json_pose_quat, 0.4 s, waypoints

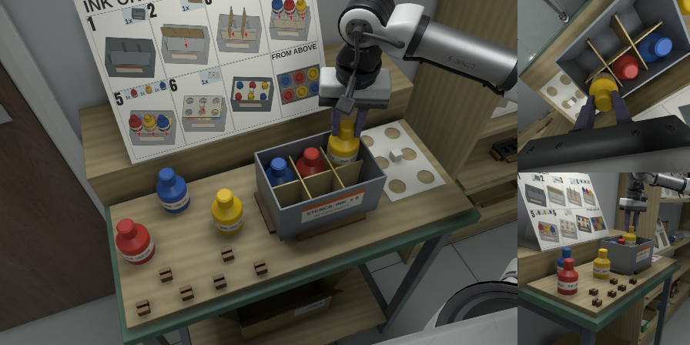R 682 -30 160, 0 0 -100, 30 95 0, 29. Camera 199 205 716, 60 -9 -79, -20 -98 -5
{"arm": {"position": [0.682, -0.030, 0.160], "rotation": [0.001, -0.154, -0.988, -0.002], "gripper": 0.029}}

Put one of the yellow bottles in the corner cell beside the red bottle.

{"arm": {"position": [0.682, -0.030, 0.125], "rotation": [-0.004, -0.152, -0.988, 0.001], "gripper": 0.000}}
